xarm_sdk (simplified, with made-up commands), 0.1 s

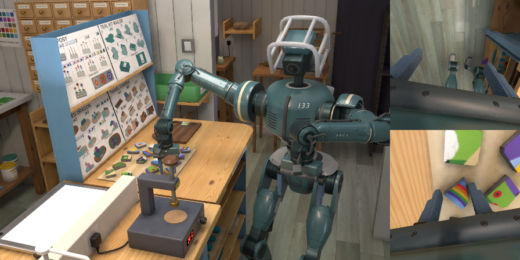R 357 -454 29, 0 0 -100, 51 -86 0, 47. L 537 215 211, 0 0 -100, 0 -100 0, 110. Base. Camera 1554 583 886, -74 -54 -39, -57 82 -5
right.set_servo_cartesian([356.9, -453.5, 29.1, -179.9, 0.3, 30.6])
right.set_gripper_position(366)
left.set_servo_cartesian([537.2, 215.3, 210.7, 180.0, 0.0, 0.1])
left.set_gripper_position(850)
base.move(0.0, 0.0, 0.0)

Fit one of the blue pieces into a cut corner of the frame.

right.set_servo_cartesian([356.7, -453.5, 30.1, -180.4, -0.2, 30.6])
right.set_gripper_position(258)
left.set_servo_cartesian([537.1, 215.3, 210.7, 180.0, 0.0, 0.1])
base.move(-0.1, 0.0, 0.0)
